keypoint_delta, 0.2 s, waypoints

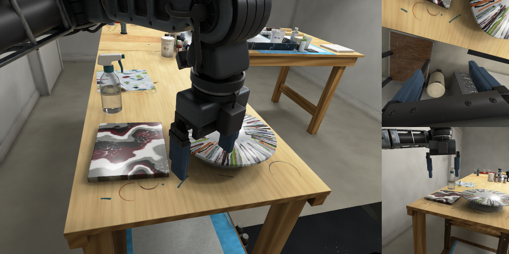R 45 251 313, 1 100 10, 77 -7 64, 94. Camera 1315, 5 53 84, 100 -9 0

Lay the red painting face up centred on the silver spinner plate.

R500500500531498526469504475
